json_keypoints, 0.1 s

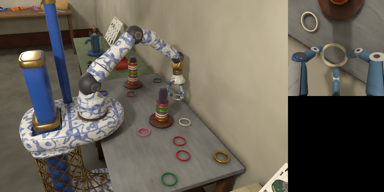R 603 90 96, 2 -16 -99, -5 99 -16, 62, tips 0 -47 149, 30 19 134, -29 17 133. Base. Camera -10 -991 837, 29 80 -52, 94 -33 2
{"arm": {"points": [601.4, 108.7, 214.5, 605.4, 49.2, 102.5, 601.1, 130.0, 89.5], "thumb": [0.0, -47.5, 149.0], "index": [30.0, 19.4, 133.7], "middle": [-29.0, 17.4, 133.0]}, "base": [0.0, 0.0, 0.000]}

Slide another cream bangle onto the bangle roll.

{"arm": {"points": [584.1, 96.3, 267.9, 586.1, 44.7, 154.4, 583.6, 111.3, 144.1], "thumb": [0.0, -39.5, 148.0], "index": [25.7, 14.9, 131.8], "middle": [-26.0, 16.4, 132.0]}, "base": [0.0, -0.1, 0.000]}
